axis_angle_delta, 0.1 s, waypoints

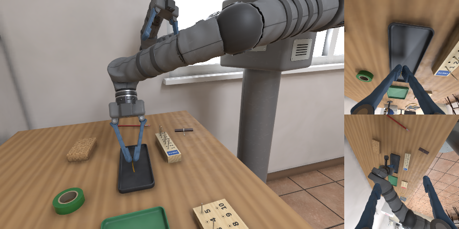R 413 -97 1141, 32 42 -85, -93 -4 -37, 124. L 616 77 834, 13 41 -90, -95 31 0, 1. Camera 729 560 1128, -43 -84 -33, -88 47 -5

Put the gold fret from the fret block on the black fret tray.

right position: 0.0 0.0 0.0; rotation: 0.97 -0.18 0.17 0.1
left position: 0.0 -0.1 -1.2; rotation: -0.81 0.55 -0.21 0.3; gripper: 0.0
